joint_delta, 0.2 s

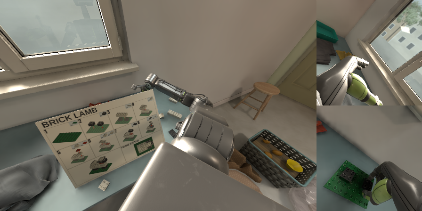R joints 6 61 5 96 40 -72 36, 461 -542 774, 1 1 -100, 84 -54 0, 14, tips 15 27 124, 16 67 125, 6 45 63, -10 43 56, -22 42 51. L joints 29 31 2 134 32 -71 100, 511 202 1087, 62 -77 -12, -78 -62 -2, 96, tips 15 12 123, 21 -106 124, 4 -106 125, -13 -107 122, -28 -104 102. Torso joints 311. Head -59 44. Camera 63 -72 1284, 37 -62 -70, -86 -52 0

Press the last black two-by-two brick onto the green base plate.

R497497500499495503503486t505535485i505466484m500500500r500499500l500500500
